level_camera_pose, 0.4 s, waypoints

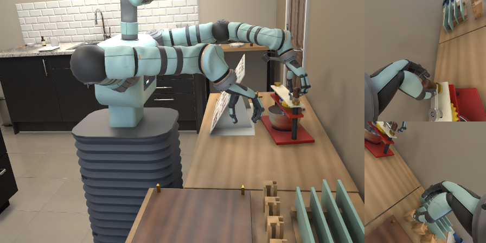R 148 352 890, 0 100 0, 100 0 5, 39, tips 12 13 104, 20 65 105, 5 66 105. L 396 392 1231, 1 100 6, -59 -4 81, 31, tips 13 -17 104, 20 -61 105, 6 -61 105. Base. Camera 605, -3 36 93, 100 7 0
R537588473500600500600500505039t500500500i500500500m500500500 L599598558501600506441496581031t500500500i500500500m500500500 B500500500

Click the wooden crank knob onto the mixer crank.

R537588473500600500600500504039 L599596558501600506441496581031t500500501i500499500
